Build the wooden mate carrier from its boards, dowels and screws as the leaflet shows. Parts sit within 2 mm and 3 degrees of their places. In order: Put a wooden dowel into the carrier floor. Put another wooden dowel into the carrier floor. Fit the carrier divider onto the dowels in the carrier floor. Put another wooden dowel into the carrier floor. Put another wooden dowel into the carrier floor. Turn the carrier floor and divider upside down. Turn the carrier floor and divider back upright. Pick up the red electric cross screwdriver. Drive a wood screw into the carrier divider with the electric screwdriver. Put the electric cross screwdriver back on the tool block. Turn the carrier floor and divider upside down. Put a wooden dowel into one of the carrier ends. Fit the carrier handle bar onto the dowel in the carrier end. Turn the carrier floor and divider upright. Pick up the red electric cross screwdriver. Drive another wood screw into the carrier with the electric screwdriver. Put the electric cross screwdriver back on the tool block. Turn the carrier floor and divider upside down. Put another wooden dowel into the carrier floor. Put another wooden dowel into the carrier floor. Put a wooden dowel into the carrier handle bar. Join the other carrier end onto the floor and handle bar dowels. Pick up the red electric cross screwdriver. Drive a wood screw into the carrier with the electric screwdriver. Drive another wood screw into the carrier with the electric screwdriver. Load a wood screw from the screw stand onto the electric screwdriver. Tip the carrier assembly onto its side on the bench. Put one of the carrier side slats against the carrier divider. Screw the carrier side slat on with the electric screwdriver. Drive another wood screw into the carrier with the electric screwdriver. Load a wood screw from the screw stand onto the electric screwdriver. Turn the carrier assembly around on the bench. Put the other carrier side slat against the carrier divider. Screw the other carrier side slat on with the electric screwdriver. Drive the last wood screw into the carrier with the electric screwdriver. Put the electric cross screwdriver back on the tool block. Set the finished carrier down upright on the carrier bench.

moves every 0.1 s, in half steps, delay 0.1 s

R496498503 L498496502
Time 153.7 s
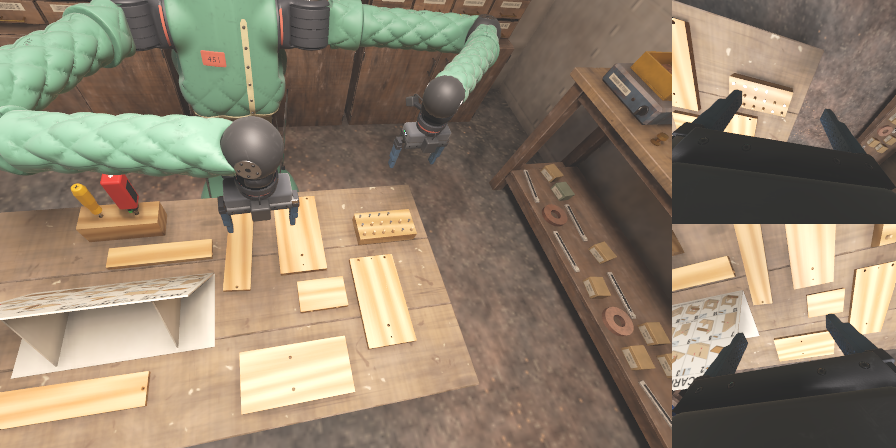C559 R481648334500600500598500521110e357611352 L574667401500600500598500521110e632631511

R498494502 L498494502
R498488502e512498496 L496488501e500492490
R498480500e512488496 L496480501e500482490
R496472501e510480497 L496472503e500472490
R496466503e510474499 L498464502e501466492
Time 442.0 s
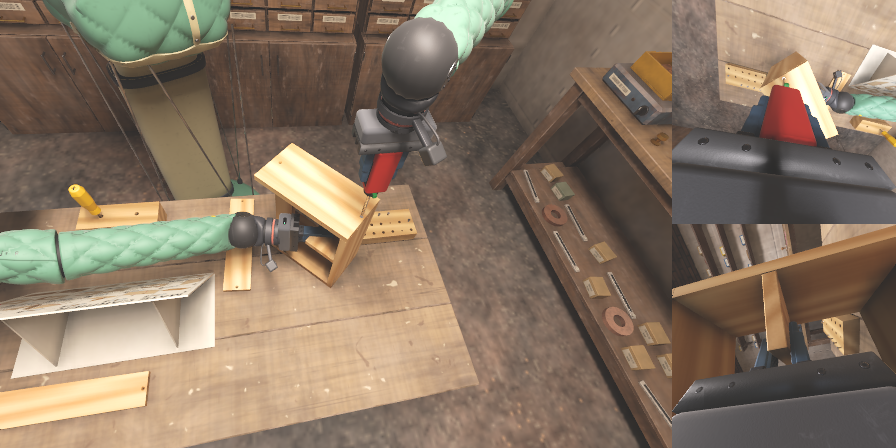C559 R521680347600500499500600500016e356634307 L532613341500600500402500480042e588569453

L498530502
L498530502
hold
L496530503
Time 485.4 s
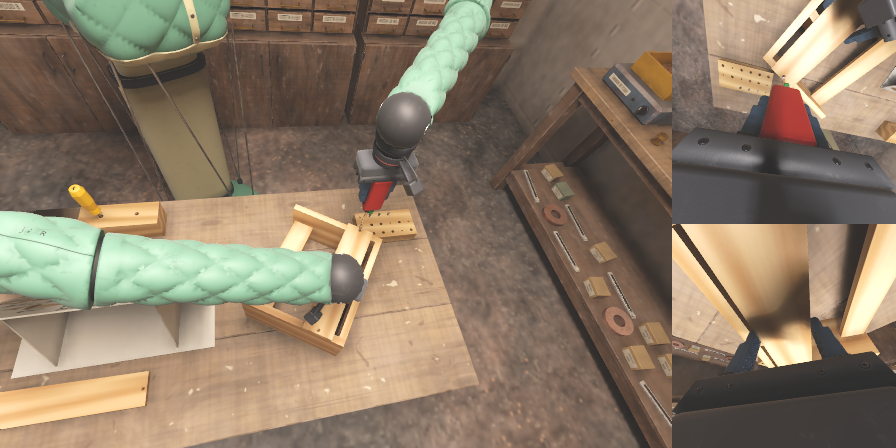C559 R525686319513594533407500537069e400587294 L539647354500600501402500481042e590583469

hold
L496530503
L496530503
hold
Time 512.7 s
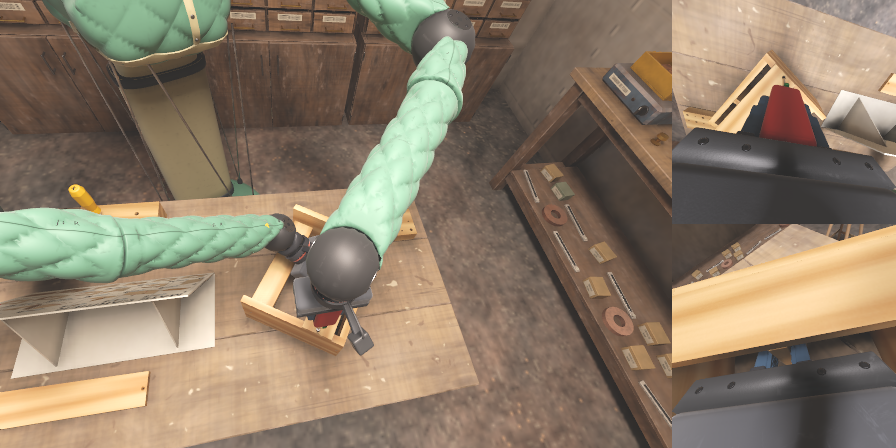C559 R529701325576558469463500407016e401590295 L513648291500600501402500481042e561585407

L501528504
hold
L499528504
hold
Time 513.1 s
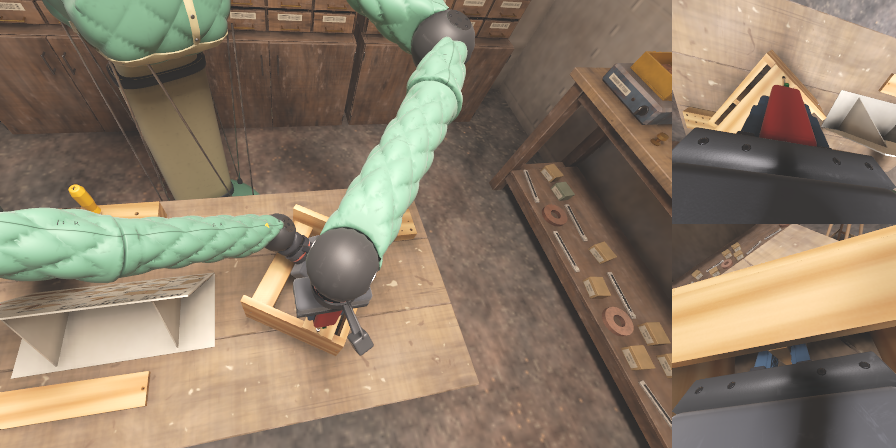C559 R529701325576558469463500407016e401590295 L513649291500600501402500481042e561586407

L501528504
L501528504
hold
L499528504
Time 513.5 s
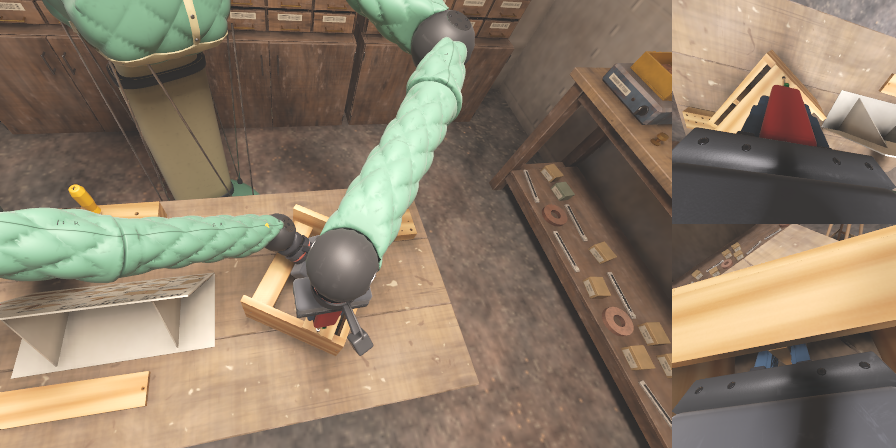C559 R529701325576558469463500407016e401590295 L513649291500600501402500481042e561586407

hold
L501528504
L501528504
L501528504
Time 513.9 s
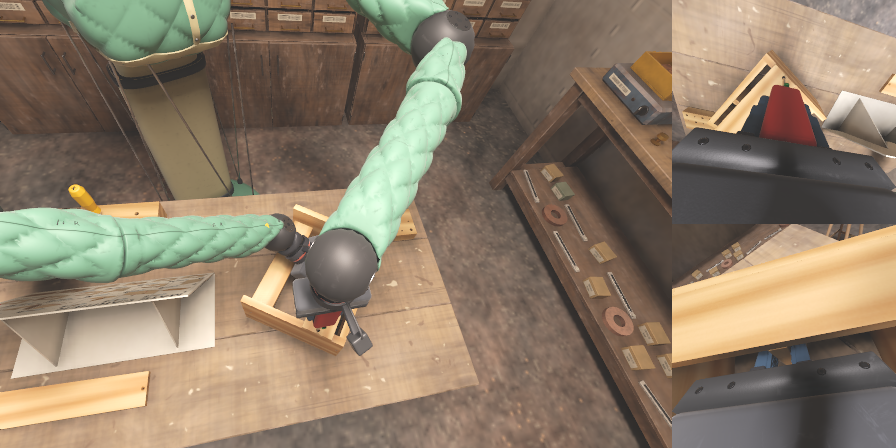C559 R529701325576558469463500407016e401590295 L513649291500600501402500481042e561586407

hold
L499528504
L499528504
L501528504
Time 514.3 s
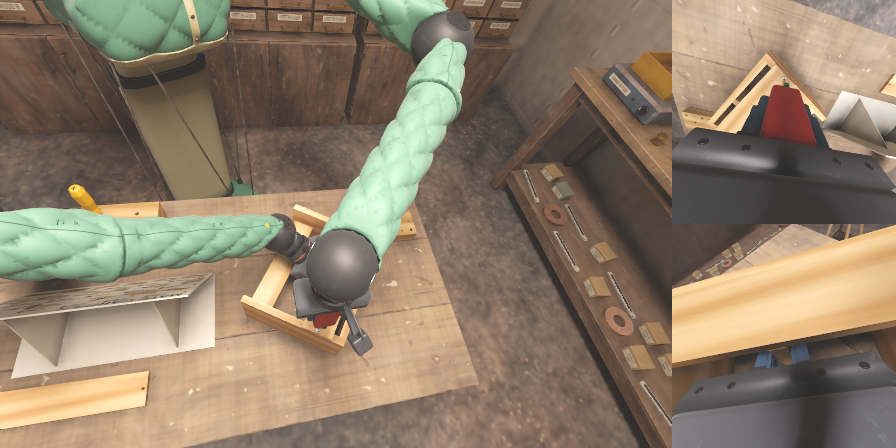C559 R529701325576558469463500407016e401590295 L513650291500600501402501480042e561586407

L501530504
hold
hold
R498498500
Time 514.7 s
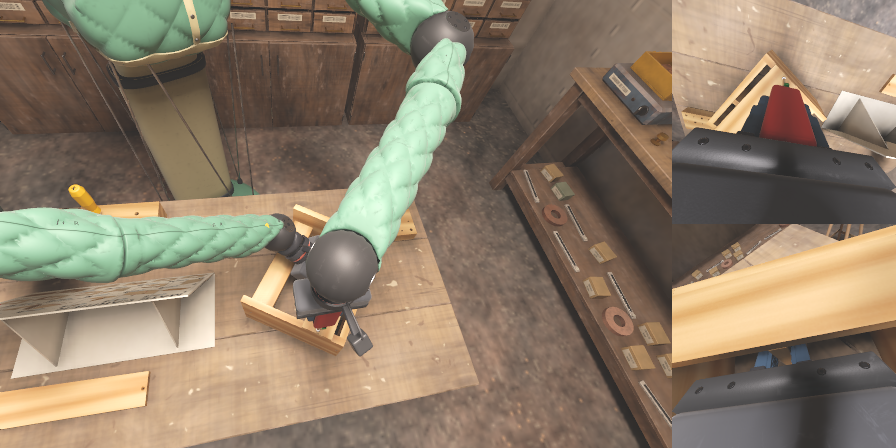C559 R529701325576558469463500407016e401590295 L513650291500600501402500480042e561586407

L501530504
hold
hold
L499530504
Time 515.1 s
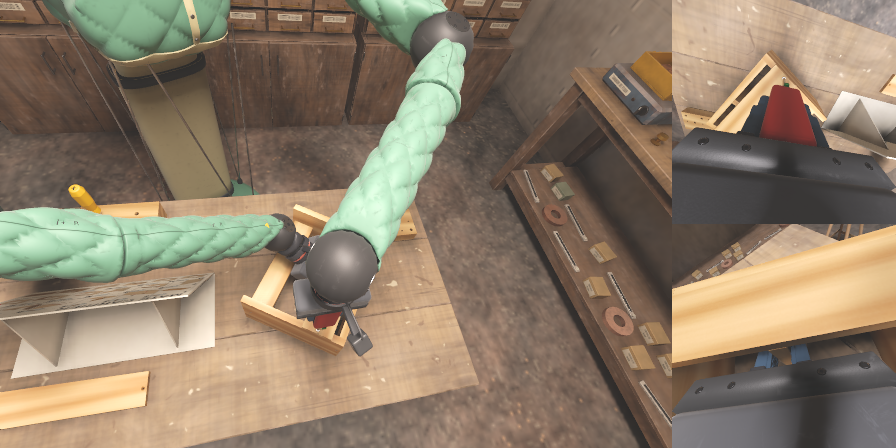C559 R529701325576558469463500407016e401590295 L513650291500600501402500480042e561586407

hold
L499530504
L501530504
L501530504
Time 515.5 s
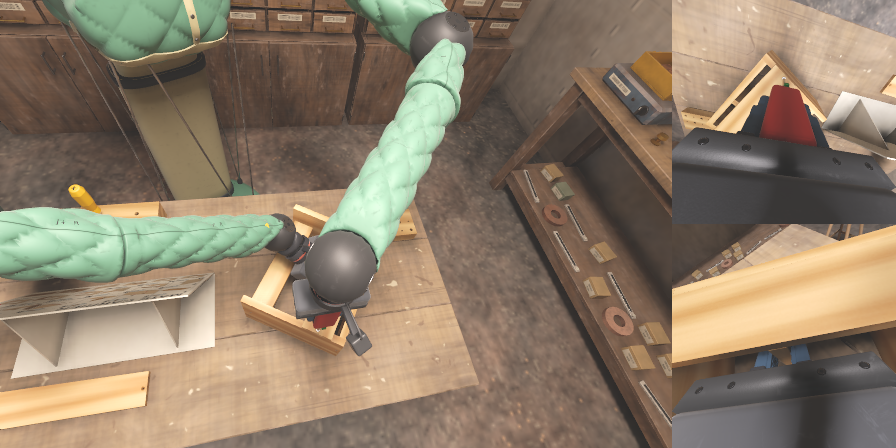C559 R529701325576558469463500407016e401590295 L513650291501600501402501480042e561587407

hold
L499532504
hold
hold
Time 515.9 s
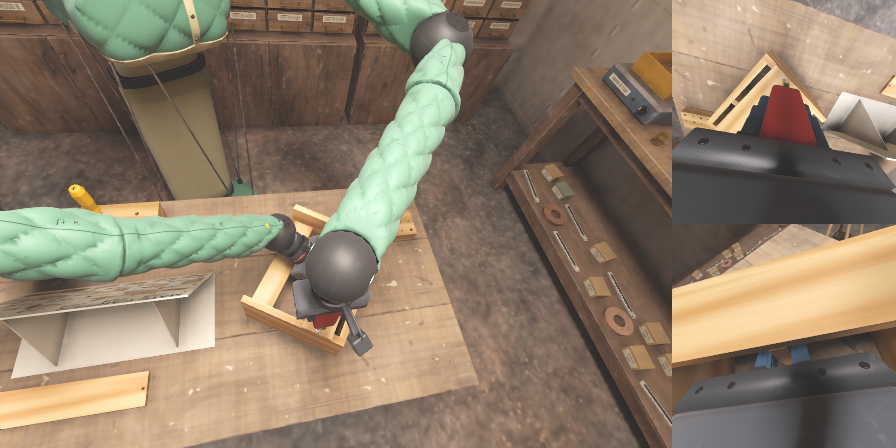C559 R529701325576558469463500407016e401590295 L513650291501600501402501480042e561587407

L501532504
hold
hold
hold
